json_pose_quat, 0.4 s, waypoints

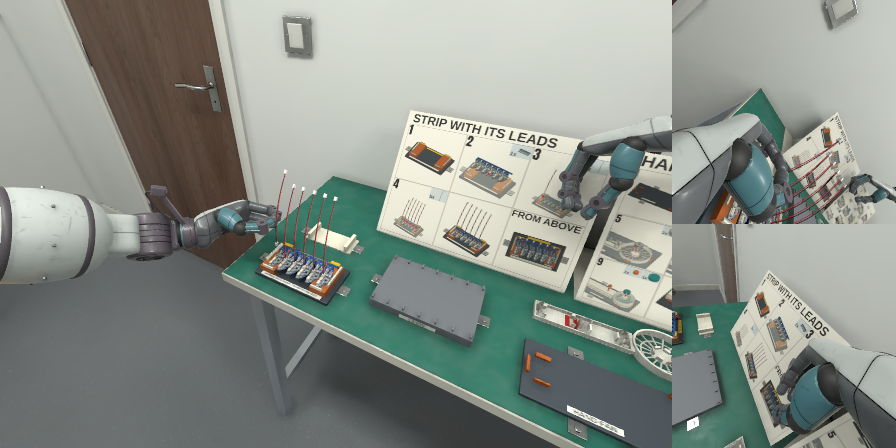R 764 -380 197, -24 19 -95, 94 31 -17, 15, tips 21 40 153, 30 75 154, 6 75 154. L 769 182 109, -17 -99 2, -95 16 27, 0, tips 24 -50 133, 28 -65 134, 9 -55 84. Base. Camera 243 9 525, 79 8 -61, 10 -100 0
{"right": {"position": [0.764, -0.380, 0.197], "rotation": [0.154, -0.587, -0.794, -0.008], "gripper": 0.015, "thumb": [0.021, 0.040, 0.153], "index": [0.030, 0.075, 0.154], "middle": [0.006, 0.075, 0.154]}, "left": {"position": [0.769, 0.182, 0.109], "rotation": [0.602, 0.522, -0.468, 0.381], "gripper": 0.000, "thumb": [0.024, -0.050, 0.133], "index": [0.028, -0.065, 0.134], "middle": [0.009, -0.055, 0.084]}, "base": [0.000, 0.000, 0.000]}

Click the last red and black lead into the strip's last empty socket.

{"right": {"gripper": 0.014, "thumb": [0.022, 0.040, 0.153], "index": [0.030, 0.076, 0.155], "middle": [0.006, 0.075, 0.155]}, "left": {"position": [0.759, 0.183, 0.105], "rotation": [0.609, 0.517, -0.458, 0.390], "thumb": [0.025, -0.052, 0.132], "index": [0.028, -0.063, 0.134]}}
